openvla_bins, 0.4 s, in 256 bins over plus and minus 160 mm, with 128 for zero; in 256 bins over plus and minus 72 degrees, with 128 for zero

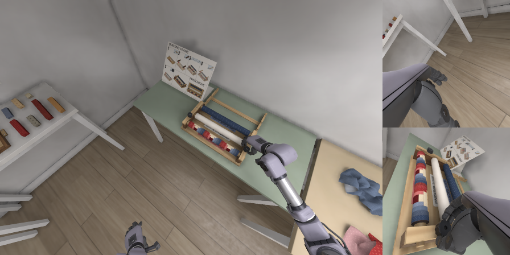R 315 119 723, 0 48 88, -34 -83 45, 35, tips 15 22 124, 23 72 125, 5 71 125, -11 40 66, -27 38 59. L -250 559 658, -1 69 73, 58 60 -55, 96, tips 15 12 123, 26 -105 124, 5 -106 125, -16 -106 122, -40 -102 103. Base. Camera 1597, 0 -47 -88

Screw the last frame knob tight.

128 128 128 128 128 128 74 128 126 128 127 122 128 128 122 128 128 128 128 128 128 128 128 128 128 128 128 128 255 128 128 128 128 128 128 128 128 128 128 128 128 128 128 128 128 128 128
